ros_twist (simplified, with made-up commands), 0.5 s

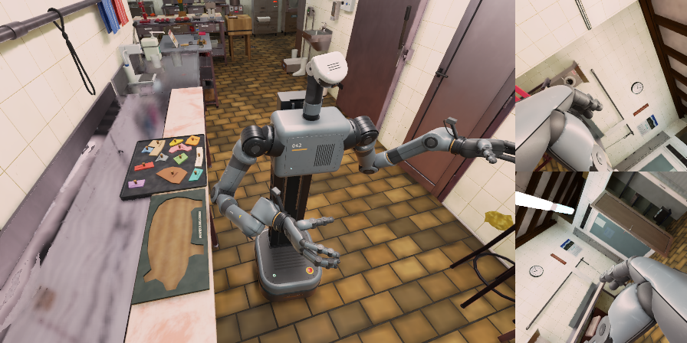R 507 -67 317, 26 96 12, 96 -27 2, 96, tips 17 -13 122, 29 106 123, 6 107 125, -18 107 121. L 399 504 436, 97 -18 17, -16 -98 -12, 96, tips 17 13 122, 29 -106 123, 6 -107 125, -18 -107 121. Base. Camera 841 -307 874, -74 10 -66, 14 99 -1

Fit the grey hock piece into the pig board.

right_twist: {linear: {x: 0.000, y: 0.000, z: 0.000}, angular: {x: 0.00, y: 0.00, z: 0.00}}
right_gripper: {position: 0.096}
right_thumb: {thumb_x: 0.000, thumb_y: 0.000, thumb_z: 0.000}
right_index: {index_x: 0.000, index_y: 0.000, index_z: 0.000}
right_middle: {middle_x: 0.000, middle_y: 0.000, middle_z: 0.000}
right_ring: {ring_x: 0.000, ring_y: 0.000, ring_z: 0.000}
left_twist: {linear: {x: 0.000, y: -0.001, z: 0.000}, angular: {x: 0.00, y: 0.00, z: 0.00}}
left_gripper: {position: 0.096}
left_thumb: {thumb_x: 0.000, thumb_y: 0.000, thumb_z: 0.000}
left_index: {index_x: 0.000, index_y: 0.000, index_z: 0.000}
left_middle: {middle_x: 0.000, middle_y: 0.000, middle_z: 0.000}
left_ring: {ring_x: 0.000, ring_y: 0.000, ring_z: 0.000}
cmd_vel: {linear: {x: 0.007, y: 0.000}, angular: {z: -0.115}}
